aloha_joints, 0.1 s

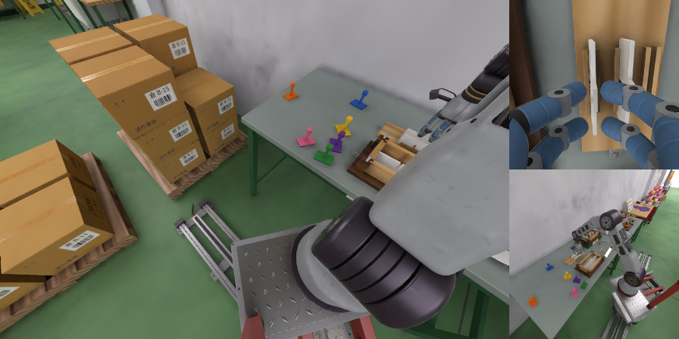R joints 60 35 97 0 43 -4, 591 -521 88, 4 -6 -100, 56 -83 8, 11, tips 19 -13 146, 18 13 146, -18 14 146, -18 -14 146. Torso joints 381. Base. Camera 292 175 519, 54 -12 -83, -21 -98 0
[1.053, 0.614, 1.701, 0.008, 0.749, -0.078, 0.09, 0.019, -0.013, 0.146, 0.018, 0.013, 0.146, -0.018, 0.014, 0.146, -0.018, -0.014, 0.146, 0.381, 0.000, 0.000, 0.000]

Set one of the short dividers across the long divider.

[1.053, 0.626, 1.704, 0.008, 0.734, -0.078, 0.09, 0.019, -0.013, 0.146, 0.018, 0.014, 0.146, -0.018, 0.014, 0.146, -0.018, -0.013, 0.146, 0.381, 0.000, 0.000, 0.000]
